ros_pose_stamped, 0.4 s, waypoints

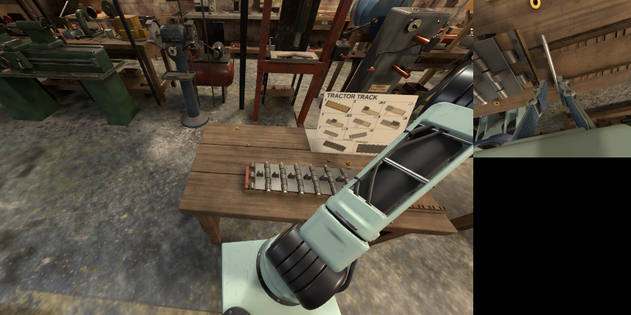R 253 -514 79, -20 4 -98, -17 -99 -1, 24. Base. Camera -3 129 641, 64 -5 -77, -8 -100 0
pose: {position: {x: 0.2527, y: -0.5140, z: 0.0795}, orientation: {x: -0.991, y: 0.082, z: 0.102, w: 0.013}}
gripper: {position: 0.0236}
base: {forward: 0.0000, left: 0.0000, turn_left: 0.000}

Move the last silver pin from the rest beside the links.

pose: {position: {x: 0.2534, y: -0.5205, z: 0.0752}, orientation: {x: -0.992, y: 0.080, z: 0.099, w: 0.009}}
base: {forward: -0.0001, left: -0.0002, turn_left: 0.000}
